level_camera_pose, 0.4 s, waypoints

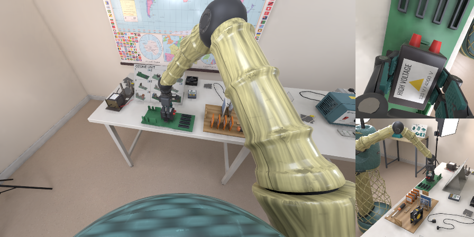R -72 648 695, 1 100 0, -22 0 -98, 58. Camera 731, 0 72 70, 100 0 0
R482662424501600500478500402058

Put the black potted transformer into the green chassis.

R482664424501600500478500402048
